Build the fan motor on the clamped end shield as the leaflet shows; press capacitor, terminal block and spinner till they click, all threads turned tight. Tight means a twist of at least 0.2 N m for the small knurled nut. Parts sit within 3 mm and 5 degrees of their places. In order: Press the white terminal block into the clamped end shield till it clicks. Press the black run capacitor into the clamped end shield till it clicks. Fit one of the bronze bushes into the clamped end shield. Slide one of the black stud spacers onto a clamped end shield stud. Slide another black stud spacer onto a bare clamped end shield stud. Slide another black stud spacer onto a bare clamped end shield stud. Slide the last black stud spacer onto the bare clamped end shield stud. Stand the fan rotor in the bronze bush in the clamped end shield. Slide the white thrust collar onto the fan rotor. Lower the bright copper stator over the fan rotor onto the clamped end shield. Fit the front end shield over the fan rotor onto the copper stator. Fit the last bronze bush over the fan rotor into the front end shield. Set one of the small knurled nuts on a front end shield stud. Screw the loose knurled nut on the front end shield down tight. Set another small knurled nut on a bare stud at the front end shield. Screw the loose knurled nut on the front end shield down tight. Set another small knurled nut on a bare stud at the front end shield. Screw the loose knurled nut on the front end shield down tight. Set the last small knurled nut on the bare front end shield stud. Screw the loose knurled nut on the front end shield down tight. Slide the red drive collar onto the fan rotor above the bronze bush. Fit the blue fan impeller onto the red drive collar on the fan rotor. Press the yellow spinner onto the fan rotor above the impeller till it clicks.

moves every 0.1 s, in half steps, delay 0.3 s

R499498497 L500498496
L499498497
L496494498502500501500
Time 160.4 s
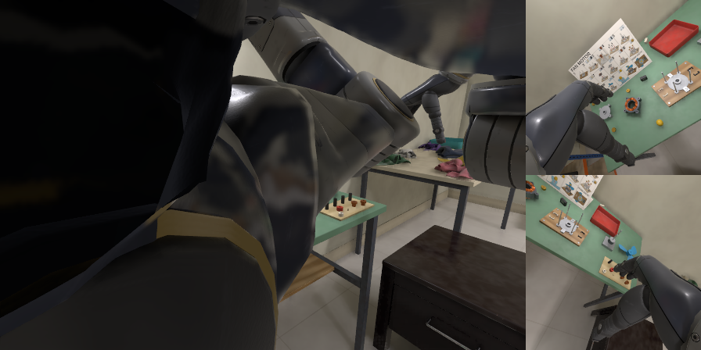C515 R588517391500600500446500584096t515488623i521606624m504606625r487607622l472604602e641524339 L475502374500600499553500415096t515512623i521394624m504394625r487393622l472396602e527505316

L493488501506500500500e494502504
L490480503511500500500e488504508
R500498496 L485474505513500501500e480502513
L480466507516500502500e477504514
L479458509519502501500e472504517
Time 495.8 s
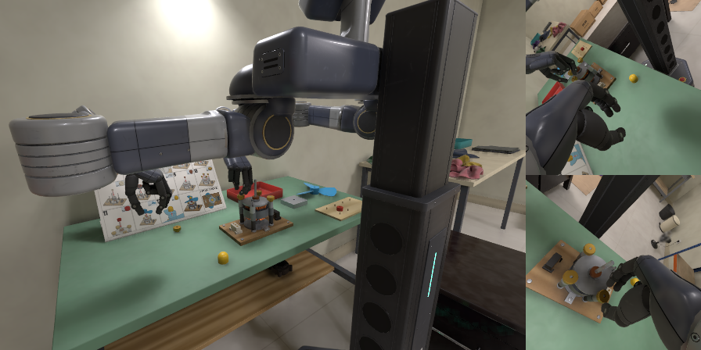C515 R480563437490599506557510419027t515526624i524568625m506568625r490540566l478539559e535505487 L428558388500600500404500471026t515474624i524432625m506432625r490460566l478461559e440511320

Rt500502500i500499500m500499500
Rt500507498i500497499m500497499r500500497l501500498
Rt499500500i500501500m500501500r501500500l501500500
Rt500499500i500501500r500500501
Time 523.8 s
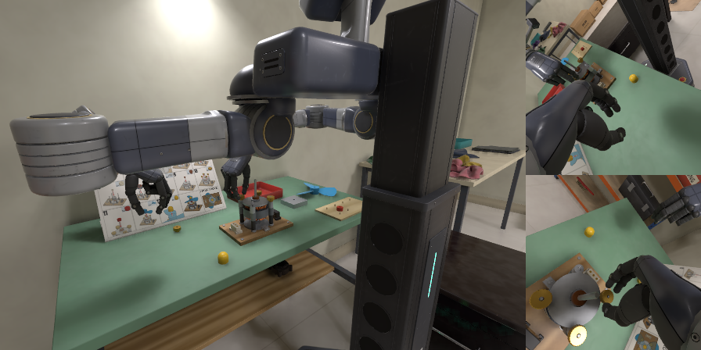C515 R480566438502599512445511417024t514526624i524565625m505565625r490542557l478541551e554508499 L428559388500600500404500471026t515474624i524432625m506432625r490460566l478461559e440511320

R506508500500382500500i499501500r500500504l500499503e423504449
R506512500500400500500r500500504e436498455
R504506502502446501500l500500502e462496472
Rt500501501r500500502
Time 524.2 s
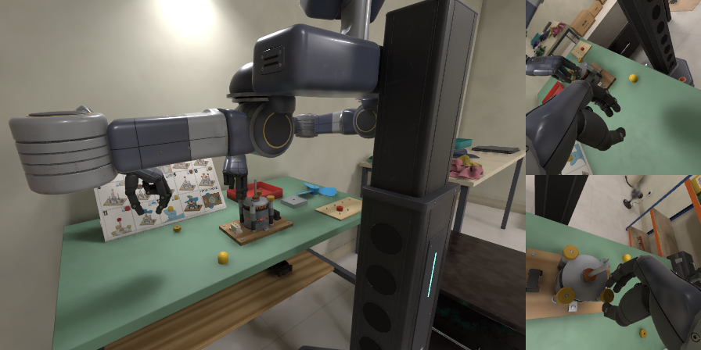C515 R480567437492599509525510404024t514527624i524566625m506566625r490540562l479540555e543516493 L428559388500600500404500471026t515474624i524432625m506432625r490460566l478461559e440510320

Rr500500502
Rl501500501
Rt500507500i500496500m500495500l501499502
R503500499500502500500t500502499
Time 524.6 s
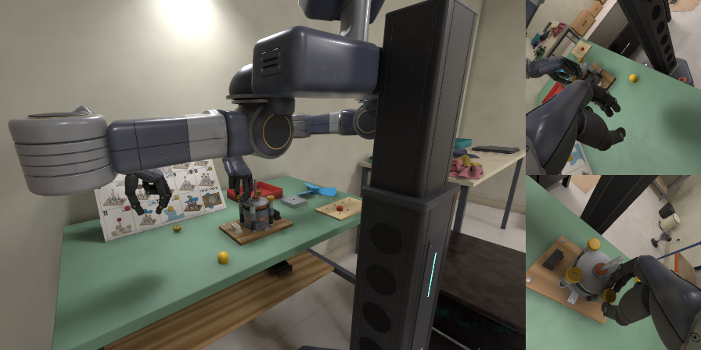C515 R480568437490599506556510418024t515527625i523566625m506566625r490541565l478540558e535516487 L428558388500600500404500471026t515474624i524432625m506432625r490460566l478461559e440511320

R503500499500506500500t500501499i500496500m500495500l500500501
R503500499500506500500t500503499i500501500m500499500
R502500501500506500500t501511498i500498500m500498499r500500499l500500499
R502500501500506500500t501519495i499495498m500494497r500500497l501500497
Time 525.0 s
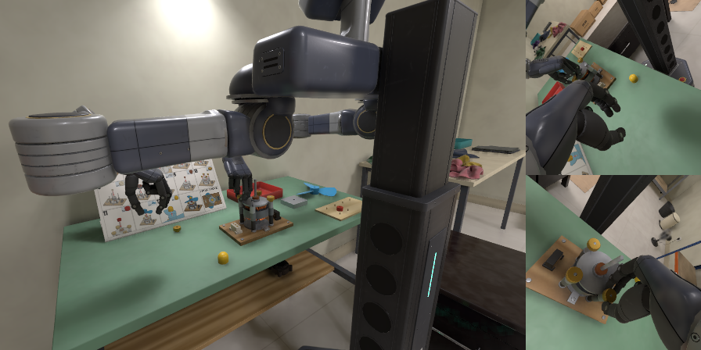C515 R480568437490599506555510417020t515528625i523563625m506563626r490540566l479539559e535516487 L428559388500600500404500471026t515474624i524432625m506432625r490460566l478461559e440511320

R503500499500522500500t502523493i499491497m500491496
R502500496501566503500r500500497l501501497e543500533
R502498496501602503500r500500497l501501498
R501498498499614502500l500500498e567490542
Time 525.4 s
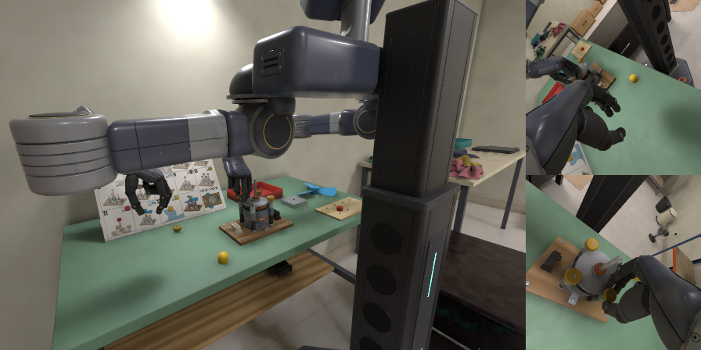C515 R480568438491599507550510414017t515530624i524563625m506562625r490540564l479539558e536516488 L428559388500600500404500471026t515474624i524432625m506432625r490460566l478461559e440511320

R499498497497610501500r500500497l500500498
R499498497499600502500e544454524
R499498497500594500500t504521493r500501497l500501498
R499498497498586499500e514436503
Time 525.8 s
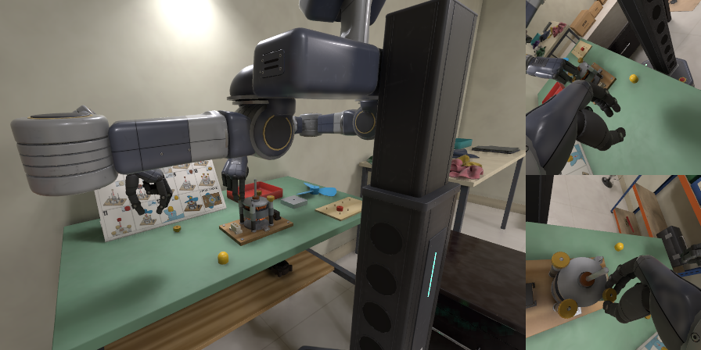C515 R480568438497599512479511403016t514531624i524562625m506561625r490540561l479540555e548516496 L428558388500600500404500471026t515474624i524432625m506432625r490460566l478461559e440511320

R499498497497578501500
R499498497499576502500t505521493r500501498l500501499e487434484
R499498497500578500500
R498498499500578500500e467456474
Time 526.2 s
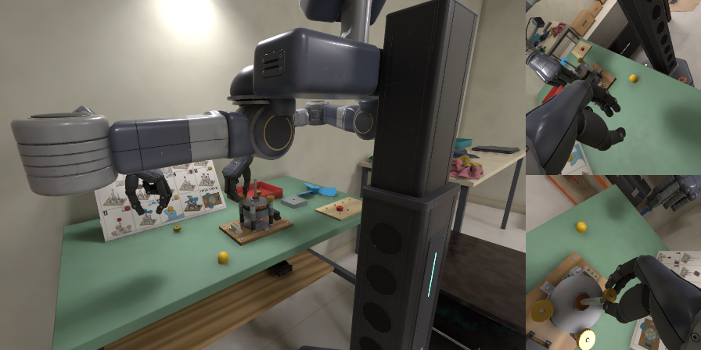C515 R480568438506599511422511438016t514531625i524562625m506561625r490541558l479540552e555504499 L428558388500600500404500471026t515474624i524432625m506432625r490460566l478461559e440511320

R498498499502580501500r499501499l500501499
R498498499502590501500
R498498499500602500500e434494456
R497498501500610500500
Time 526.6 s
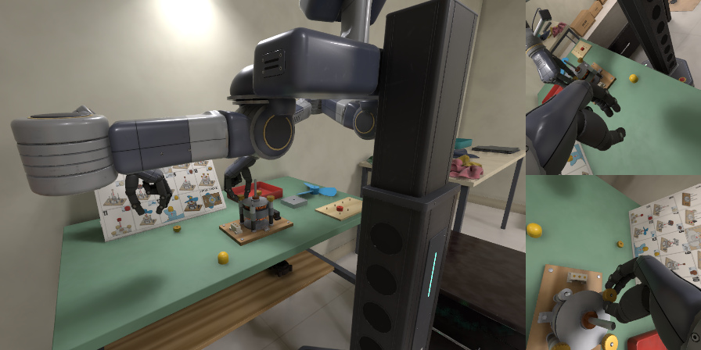C515 R480568438511599506401511491016t514531625i524562625m506561625r490542556l478541552e551492495 L428558388500600500404500471026t515474624i524432625m506432625r490460566l478461559e440511320

R497498501502616501500e423506439
R499498502503618499500t506522493i498492498
R499498502503616499500e440520445
R500498500503586499500
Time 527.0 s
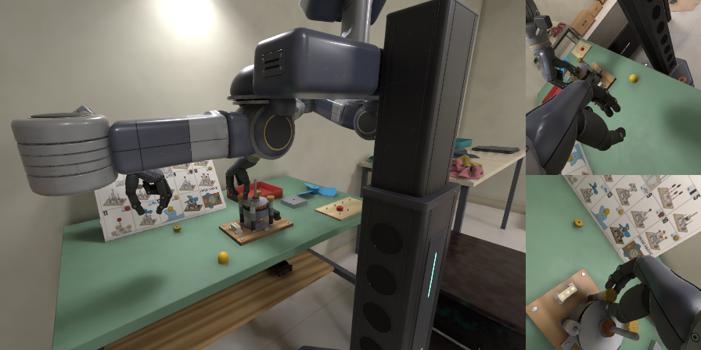C515 R480568438512599496423512563016t514531624i524562625m506561625r489543556l478542551e539491487 L428558388500600500404500471026t515474624i524432625m506432625r490460566l478461559e440511320

R500498500503540499500
Rt508521493i498491497
R499498502500502500500
Rt507520493i498492497
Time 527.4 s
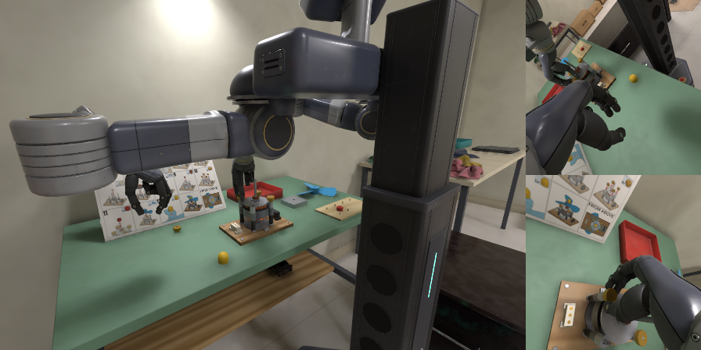C515 R480568438507599490482511598016t514531624i524562625m506562625r489543556l478542551e527494476 L428558388500600500404500471026t515474624i524432625m506432625r490460566l478461559e440511320

R497498501500498500500t503510498i499496499m500496499
R497498501500496500500t499500500i501500500m500501500
R496494500500466500500t499499500i500501500m500502500e511486509
R496488498500422500500t500498500i500503500m500503500
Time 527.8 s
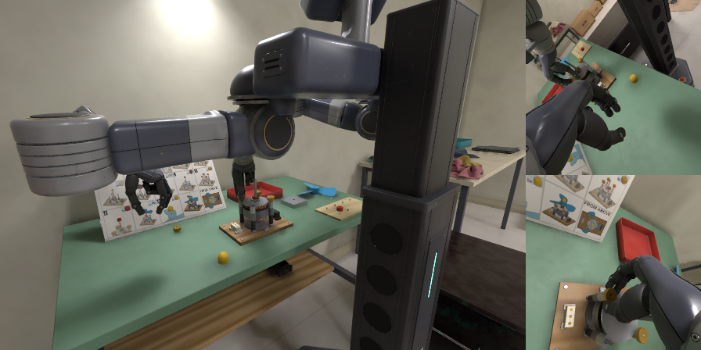C515 R480568438507599490484511598016t515531625i523562625m506561625r489543556l478542551e526494476 L428558388500600500404500471026t515474624i524432625m506432625r490460566l478461559e440511320

R499486497500394500500t500498500i500504500m500503500e554474548
R503492499500386500500t500499499i500502500e564484554
R504496500502386501500m500501500e570496556
R503498497502388501500
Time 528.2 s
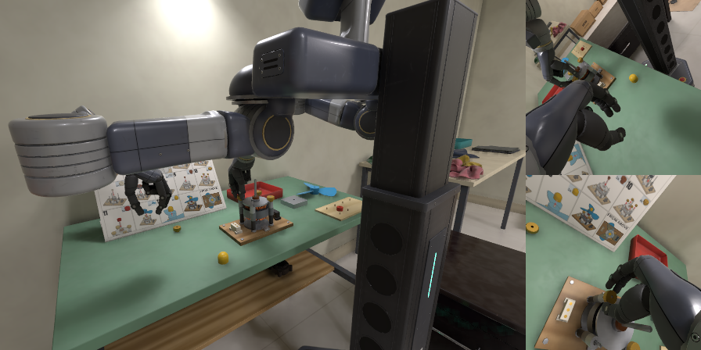C515 R479567438510599493447511584022t514527625i524564625m506564625r489543556l478542551e530492479 L428559388500600500404500471026t515474624i524432625m506432625r490460566l478461559e440511320

R503498497500396500500e565500542
R503500499500408500500e553498530
R503498499499416502500
R503498499499420502500t500499500r500500501l500500501
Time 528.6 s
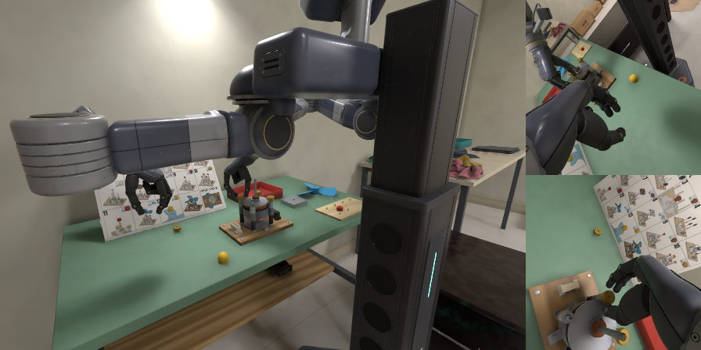C515 R480567437512599503402511516024t514527624i524566625m506566625r489543556l478542551e544490491 L428558388500600500404500471026t515474624i524432625m506432625r490460566l478461559e440511320

R504500502500424500500
R504500502500424500500
R503498499500418500500e498600510
R503498497500410500500t500501500r500500502l500500501e486632498
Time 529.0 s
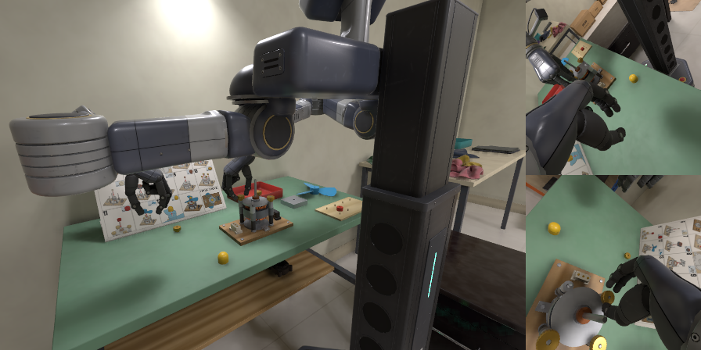C515 R480566437507599510411511455025t514526624i524566625m506566625r490543556l478542551e553493497 L428558388500600500404500471026t515474624i524432625m506432625r490460566l478461559e440511320

R507502499500402500500r501497504l501497503e469612481
R508510501500394500500t501501500m500501500r501497504l501498503
R506512500500402500500r500498504
R503506499500442500500l500500502
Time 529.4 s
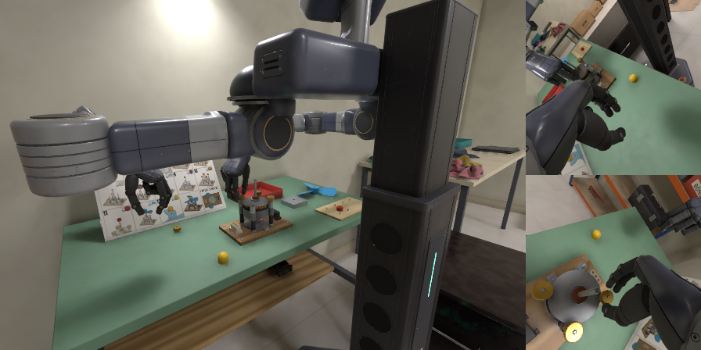C515 R480566437500599512456511411025t514526624i524566625m506566625r490542558l477542552e553514499 L428559388500600500404500471026t515474624i524432625m506432625r490460566l478461559e440511320

Rr500500502
R504500502502498501500t500501500i500501500l500500502
R504500502502500501500r500501501
Rr500501501
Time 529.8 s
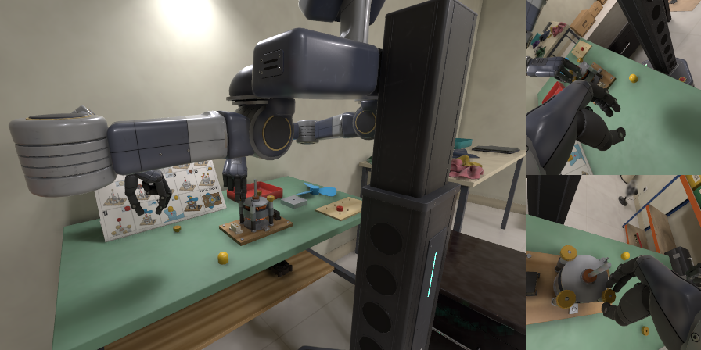C515 R480568437494599509510510401025t515526624i524566625m506567625r490540562l478540556e544523493 L428559388500600500404500471026t515474624i524432625m506432625r490460566l478461559e440511320

Rt500505500i500496500m500495500r500500503l501499503
R503500499500502500500
R503500499500506500500t500499500m500495500
R503500499500506500500t500499500i500501500m500495500
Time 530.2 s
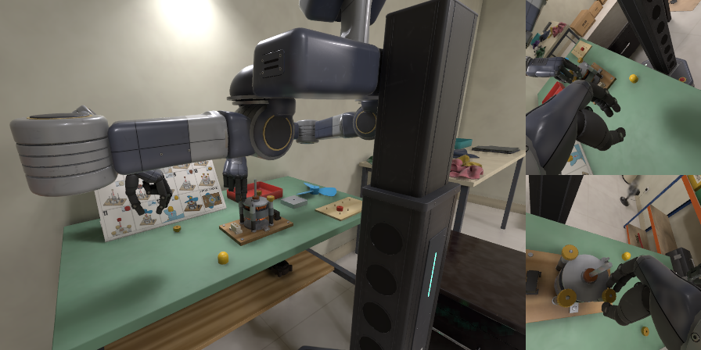C515 R480568437494599510510510401024t515527624i524566625m506567625r490540564l478540557e544522493 L428558388500600500404500471026t515474624i524432625m506432625r490460566l478461559e440511320

R503500499500506500500m500495500
R503500499500506500500m500495500
R502500501502518501500t501507499i500498500m500498499r500501499l500500499e510496506
R502500501502560501500t501513497i499494499m500496497r500500497l500500498e533492520
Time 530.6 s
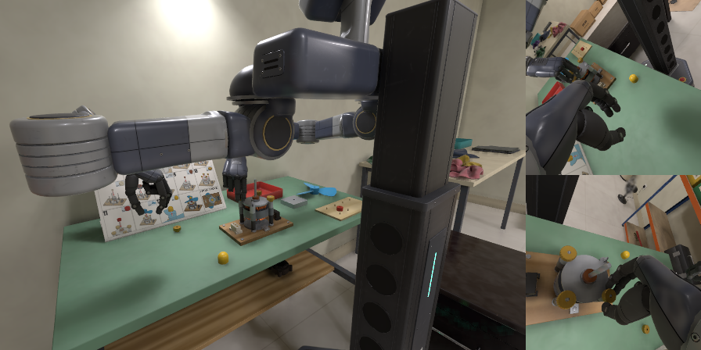C515 R480568437494599510507510401020t515527625i524563625m506560626r490540566l479539560e545522493 L428558388500600500404500471026t515474624i524432625m506432625r490460566l478461559e440511320

R499500502500594500500t502520494i499492497m500493495l501500497
R502498501499600502500t503520493i499492497m500491495r500500497e544480524
R501498498499596502500t503520494i499491498m499490496r500500497l501501497
R502498496499590502500r500500497
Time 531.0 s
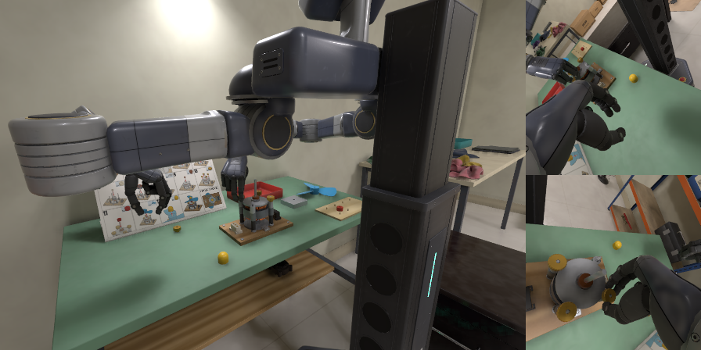C515 R480568438498599512475511404017t514529624i523562625m506559625r490540564l479539558e548522495 L428559388500600500404500471026t515474624i524432625m506432625r490460566l478461559e440511320

R502498496499588502500r500500497l500500498
R501498498500588500500t504520494i498492497r500500497l500500498
R501498498500592500500
R501498498500594500500r500501498l500501498
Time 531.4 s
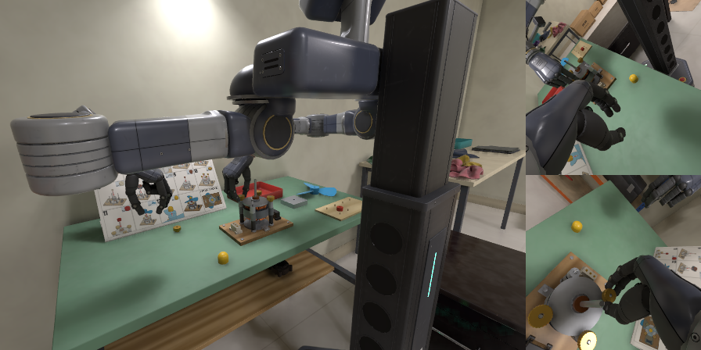C515 R480568438506599511419511443015t513530624i524561625m505559625r490540561l479540555e556517499 L428558388500600500404500471026t515474624i524432625m506432625r490460566l478461559e440511320

R501498498500600500500
R501498498502608501500
R501498498502614501500r499501498l500501499e419502445
R501498498502616501500e421496440
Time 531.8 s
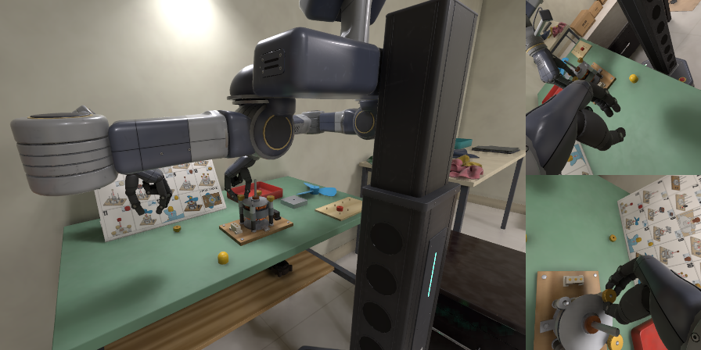C515 R480568438512599504401512509015t513529624i523561625m505558625r491540558l479540553e550513497 L428558388500600500404500471026t515474624i524432625m506432625r490460566l478461559e440511320

R501498498502614501500e426462438
R501498498501612498500t506521494r500502499e438420436
R501498498500580500500e459432451
R499496497502536501500
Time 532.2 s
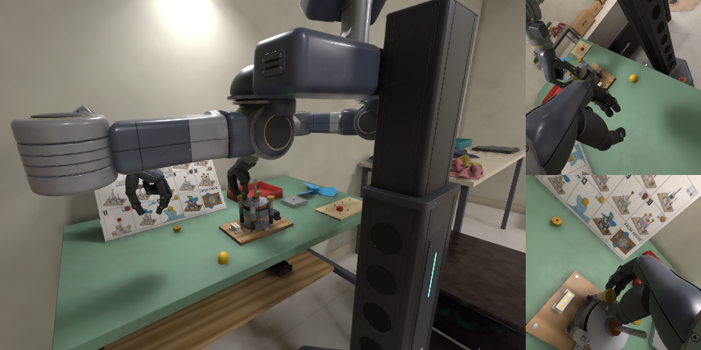C515 R480569438511599494442511580015t513529624i523561625m505558625r490541556l478542552e535513487 L428558388500600500404500471026t515474624i524432625m506432625r490460566l478461559e440511320

hold
hold
hold
hold
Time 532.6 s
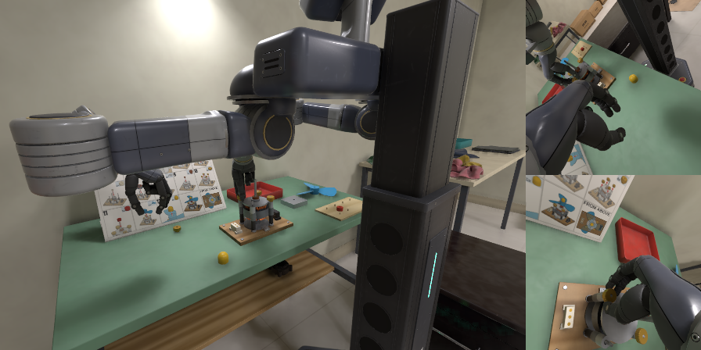C515 R480568438507599491485510598015t513530624i523562625m505559625r490543556l478542551e526502478 L428558388500600500404500471026t515474624i524432625m506432625r490460566l478461559e440511320

R496498498499498502500t503510497i500496499m500495498e501486498
R496496498499488502500t500499500i500499500m500499500e504472500
R495492496500454500500t500499500i500502500m500501500e517460511
R492488493500418500500t500498500i500503500m500503500e532468528
R495490491500400500500t500497500i500504500m500503500e545490544
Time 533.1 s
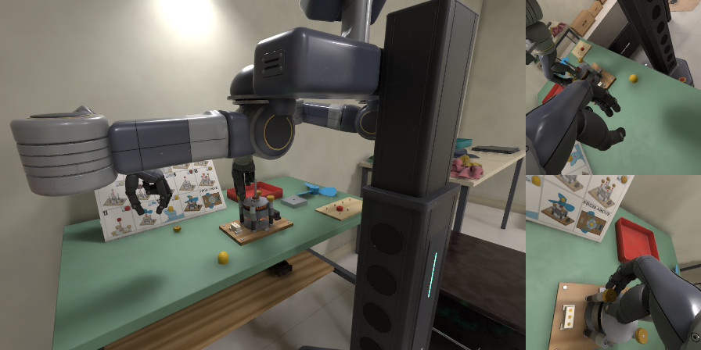C515 R480568438507599491484510598016t513530624i523562625m505559625r490543556l478542551e526501478 L428558388500600500404500471026t515474624i524432625m506432625r490460566l478461559e440511320

R499494491499398502500t501497500i500504500m500506499r500499502l500499502e557502556
R505498493500398500500m501506499r500497503l500498504e562502553
R506498496500398500500t502500500m501504499r500498506l500499503e568504551
R506498496500400500500m501501500r500499504l501498503
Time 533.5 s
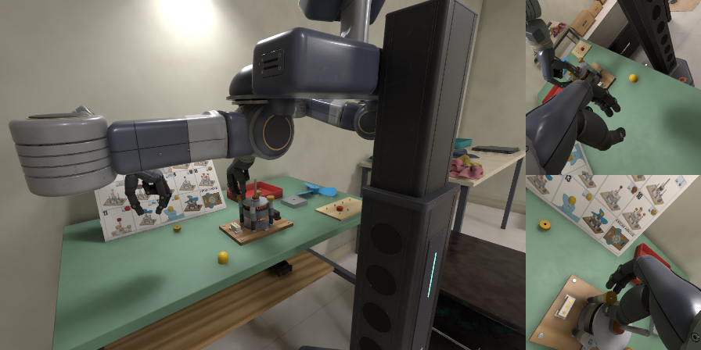C515 R479567438511599495437511577023t513526625i523565625m505563626r490543556l478542551e532495483 L428559388500600500404500471026t515474624i524432625m506432625r490460566l478461559e440511320

R508500497498404499500t501501500l501498503e561516540
R507504499497410501500r500500502l501499503
R506508500497416501500i501500500r500500502e539526522
R504508500499434502500r500500502e523526513
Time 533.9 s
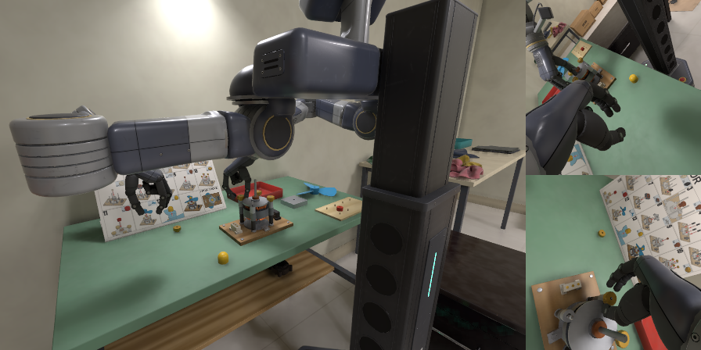C515 R479567437512599505401511511028t515525625i523567625m506568625r490540561l478540555e546496494 L428558388500600500404500471026t515474624i524432625m506432625r490460566l478461559e440511320

R503504499499466502500r500500502l500500501e509516506
Rr500500502l500500501
Rr500500502
Rl500501501
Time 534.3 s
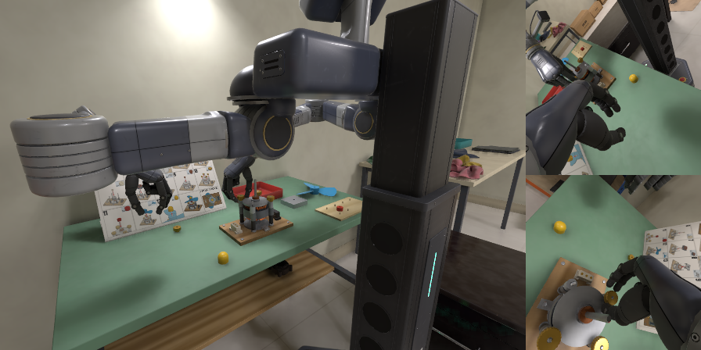C515 R480568437507599510413511453027t515525625i524567625m506568625r490540564l479539558e554501498 L428559388500600500404500471026t515474624i524432625m506432625r490460566l478461559e440511320

Rt500501500
hold
R504500500t500501499
Rt500501499
R504500500
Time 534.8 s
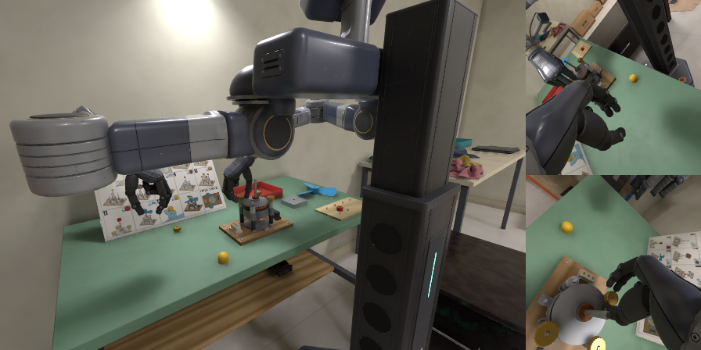C515 R480569437506599510415510449027t515525625i524567625m506568625r490540566l478539560e554502499 L428558388500600500404500471026t515474624i524432625m506432625r490460566l478461559e440511320

hold
hold
Rt500500501
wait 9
R502498501500502500500t500503500m500498500
R502498501501504498500t500506500i500491501m500490500
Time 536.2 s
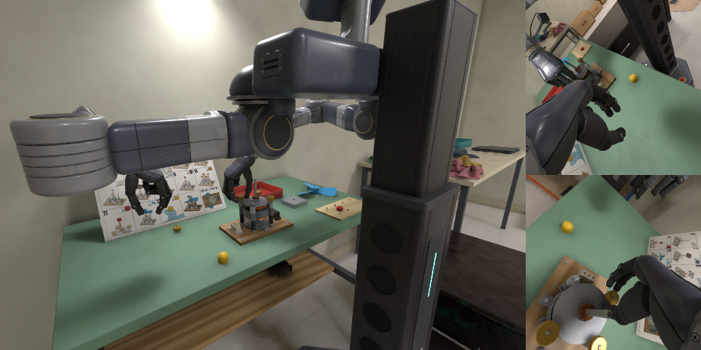C515 R480569437506599510415511449027t515526625i524567625m506568625r490540566l478539560e555502499 L428558388500600500404500471026t515474624i524432625m506432625r490460566l478461559e440511320

R502498501500504500500t500506500i500490501m500489500
R503498499500506500500t500506498i499500499m500499499
R503500499500506500500t502523492i498497497m500494495r500500498l501500498
R502500501500508500500t504538482i497490494m499486491r500500497
R500498500500530500500t506543478i498484493m499481490l501500497
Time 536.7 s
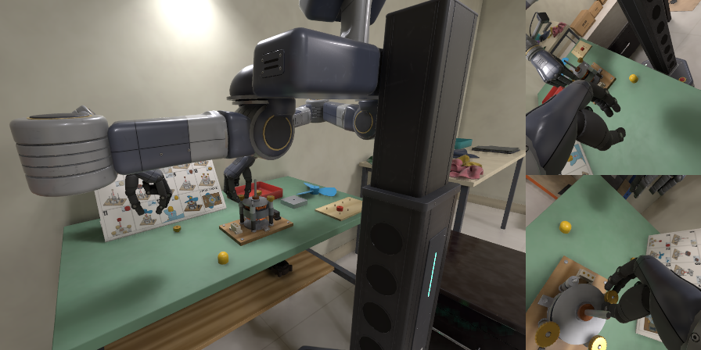C515 R480568437507599510413511451018t515528625i524559626m506563627r490540566l478539560e554501499 L428558388500600500404500471026t515474624i524432625m506432625r490460566l478461559e440511320

R496496500502552501500t504540479m499481490r500500497
R495496502502560501500t503540479i498484493m499479490r500500497l500500498
R497496503499562502500r500500497l500500498e471482482
R496496505499564502500t502541478r500500497l500500498
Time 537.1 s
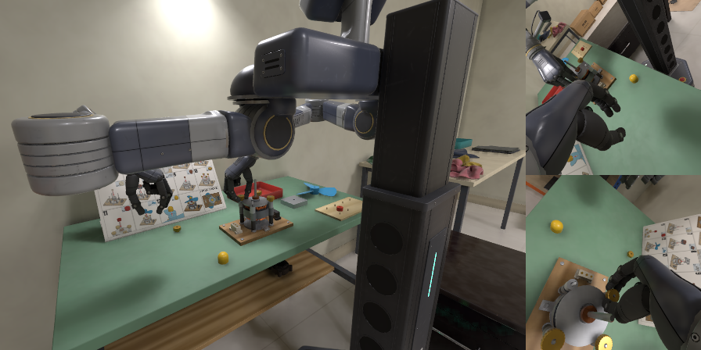C515 R481569437509599508406512467014t518533624i523560624m506564624r490540563l479539557e554500498 L428558388500600500404500471026t515474624i524432625m506432625r490460566l478461559e440511320

R498498506502564501500
R499496508502564501500r500501497l500501498e459494473
R499496508502564501500e461492473
R501498509502564501500e460496471
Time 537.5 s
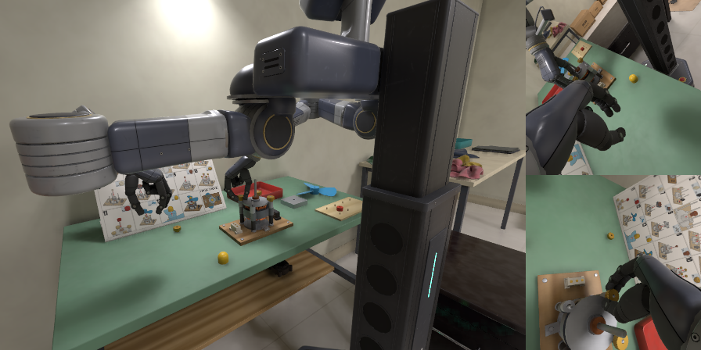C515 R480569437512599503401512512014t518532624i523560624m507563624r490540560l479540554e548497495 L428558388500600500404500471026t515474624i524432625m506432625r490460566l478461559e440511320

R503498510502564501500r499501498l500501498e463500474
R504496510501564498500e463500470
R506498511501564498500
R509498510503564499500t501541478r500502499
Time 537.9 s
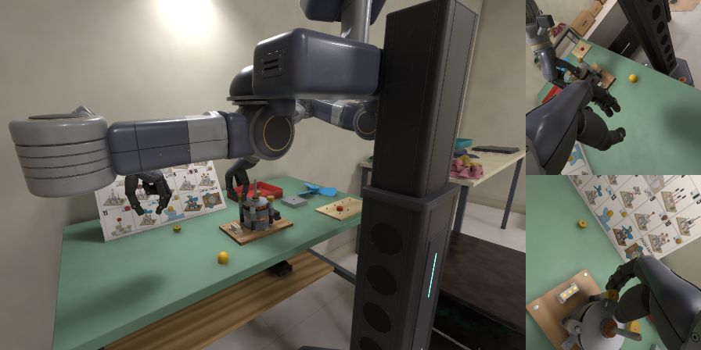C515 R480569437512599497418511556014t518532624i523560624m507563625r490541557l479541553e539496489 L428558388500600500404500471026t515474624i524432625m506432625r490460566l478461559e440511320

R511496509503564499500
R513498510503564499500e471510471
R514498508501560498500e476498473
R515496506501538498500e486492481
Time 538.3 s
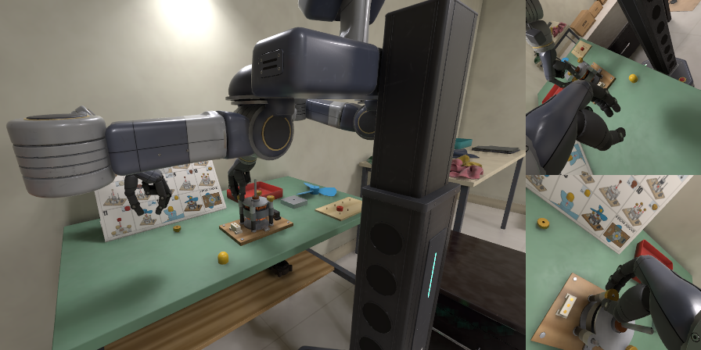C515 R480569438509599492452511587014t517532624i523560624m507563625r490543556l478541551e531498483 L428559388500600500404500471026t515474624i524432625m506432625r490460566l478461559e440511320

Re496496494
hold
hold
R509498506501492498500t500532485i498488495m498484492
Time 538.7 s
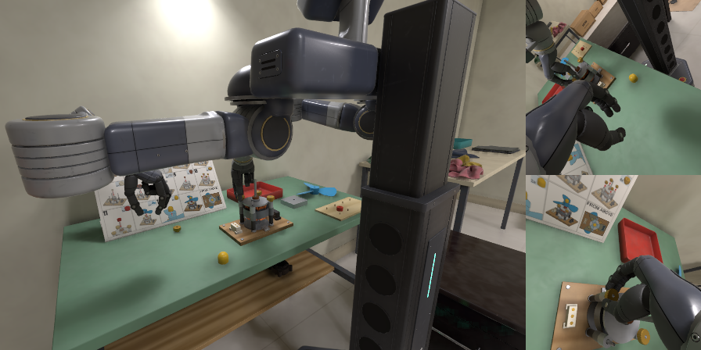C515 R480569438506599489483511598014t517532624i523560624m507563625r490543556l478541551e527498478 L427559388500600500404500471026t515474624i524432625m506432625r490460566l478461559e440511320

R505498504501484498500t499512497i499496499m499494498
R505496504501486498500t500499500i500501500m500501500
R505496504501486498500t500498500i500502500m501502500
R502492501501456498500t499498499i500503500m501504500e516482513
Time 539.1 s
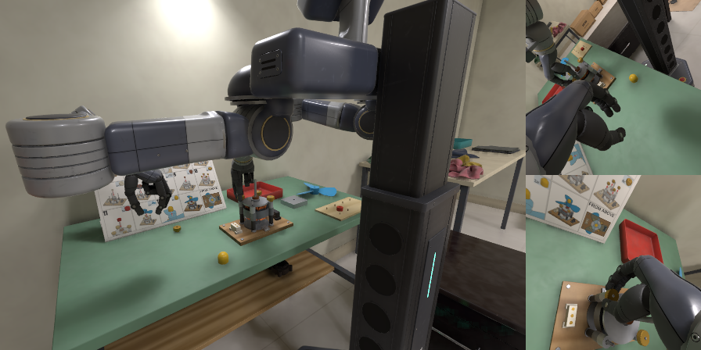C515 R480569438507599490479512597014t517532624i524560624m506563625r490543556l478541551e527498478 L428559388500600500404500471026t515474624i524432625m506432625r490460566l478461559e440511320

R499488497500422500500t499498499i500504500m501504500e534476529
R498490495501406503500t499498499m500502500e546482540
R500494494499402502500i500499500e554488543
R502498494500402500500t499499500
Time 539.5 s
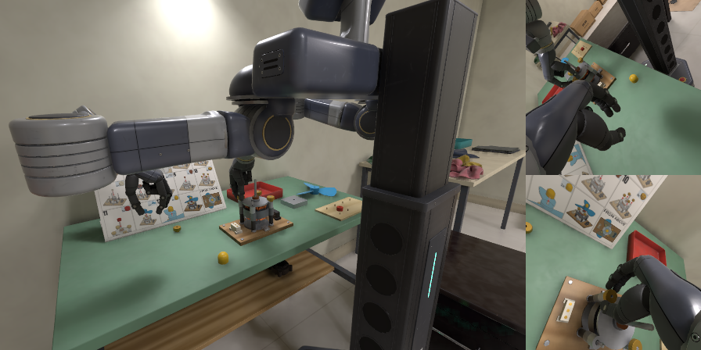C515 R480568438510599492454512588021t518528624i524563624m507566625r490543556l478541551e529496480 L428559388500600500404500471026t515474624i524432625m506432625r490460566l478461559e440511320

R504498495500402500500t499498500i500499500r500498502l500499501
R507498494500404500500t498499501i500502501r500499504l500499503e561510542
R508498497497408501500i500504501m499500500r500498507l501497504e557508534
R507504499497412501500r500499506l501499505e546508525
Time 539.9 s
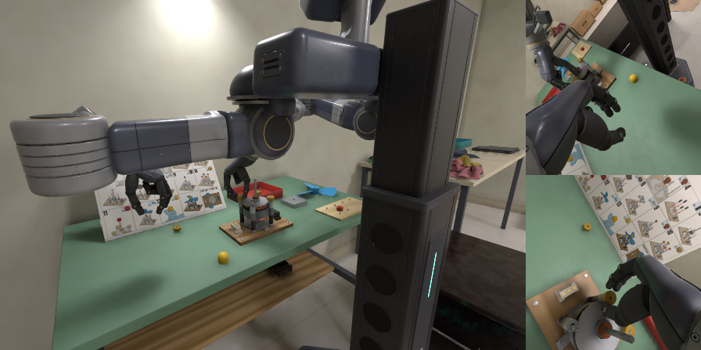C515 R479567437513599501407512535024t517526624i524563624m507568625r490543556l478541551e540494489 L428558388500600500404500471026t515474624i524432625m506432625r490460566l478461559e440511320

R507510499499416502500r500499503
R504508500499436502500r500500502l500500502e522524515
R503502499497470501500i500501500r500500502l500500502
hold
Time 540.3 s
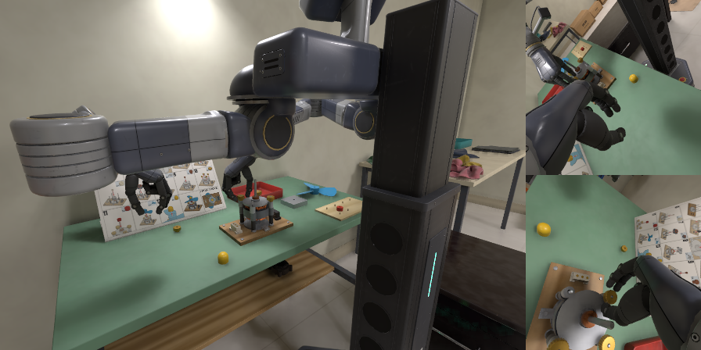C515 R480568437510599509406512468027t516525624i524567625m506568625r490541563l479539556e552495496 L428558388500600500404500471026t515474624i524432625m506432625r490460566l478461559e440511320

Rr500500502l500500502
hold
Rt499509500i500493500m500492500
R503500499500504500500t499511500i500489500m500489500
R503500499500506500500t500504499i500497500m500498500
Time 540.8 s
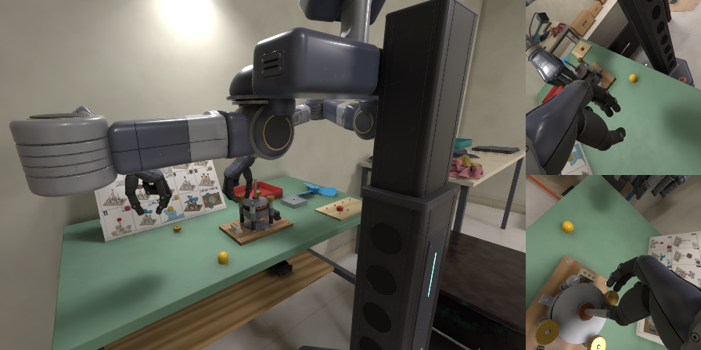C515 R480569437507599510415511449027t516525624i524568625m506568625r490541565l478539559e554498498 L428559388500600500404500471026t515474624i524432625m506432625r490460566l478461559e440511320

R503500499502506501500t501512495i499500498m500498497r500500499l501500499
R503500499t503529487i498493496m499490493r500500497l501500497
R501498498500504500500t505541478i497484493m499482490
R498496499499520502500t505539480r500500497l501500497
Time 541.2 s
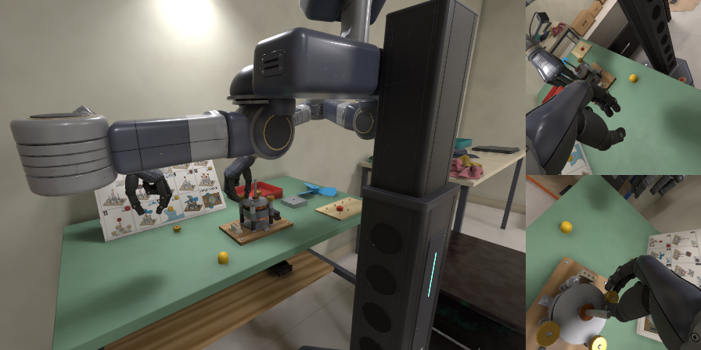C515 R480568437507599510414511451018t515528625i524560625m506563626r490541566l478539559e554498498 L428558388500600500404500471026t515474624i524432625m506432625r490460566l478461559e440511320

R496496500499542502500t505539480i498484494m499480491r500500497l501501497
R495496502500556500500m499479490
R493496506500562500500t505539479i498486494r500500497l500500498e472476480
R494496509502564501500i498488495l500500498
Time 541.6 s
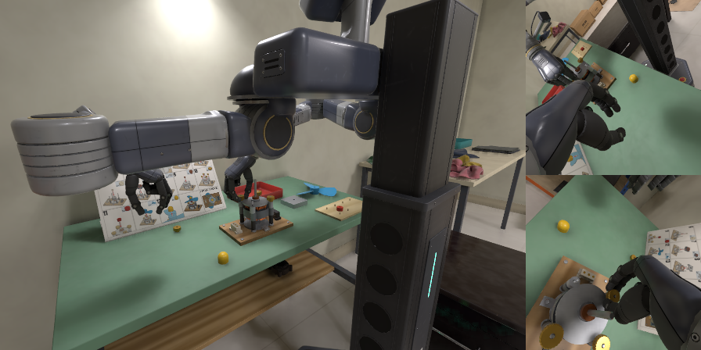C515 R481569437508599509410511458013t516533623i522559623m506564624r490541563l479539556e554497498 L428558388500600500404500471026t515474624i524432625m506432625r490460566l478461559e440511320

R497496507502566501500r500501497l500500498
R498496510502566501500
R497496512502564501500t512540479m494477489l500501499e461494473
R498496514502566501500i498490495m493476488r499501498e459492468
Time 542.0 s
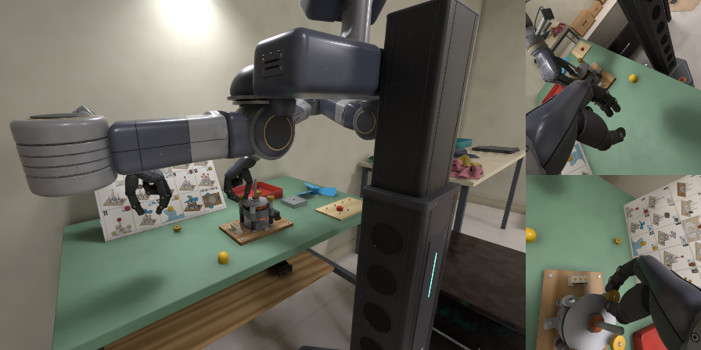C515 R480569436512599505401512499013t512532623i523557623m511564624r490540559l479540553e548493494 L428558388500600500404500471026t515474624i524432625m506432625r490460566l478461559e440511320

R502496516503566499500t514540479l500501499e461496469
R505496515503566499500e463500470
R507498514503566499500e464504470
R509498515503566499500t515540478i497491496m493475487r500501499l500501500e466506471
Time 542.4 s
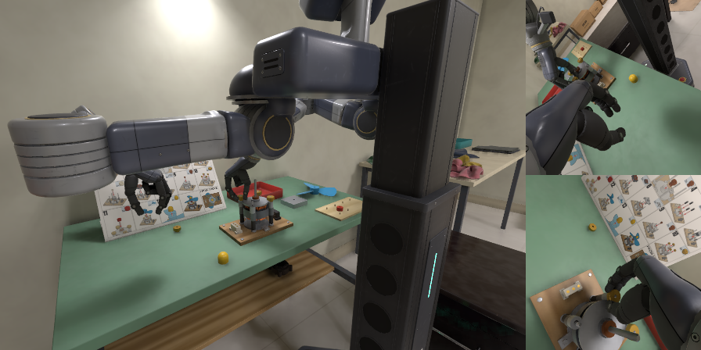C515 R480569436512599499411511545013t511533623i523556623m506565625r490542557l479540552e540492489 L428558388500600500404500471026t515474624i524432625m506432625r490460566l478461559e440511320

R512496513503566499500e468508472
R514498512502568496500t517540478e469510470
R517498511502568496500
R520496510502552496500t518540477m495473486
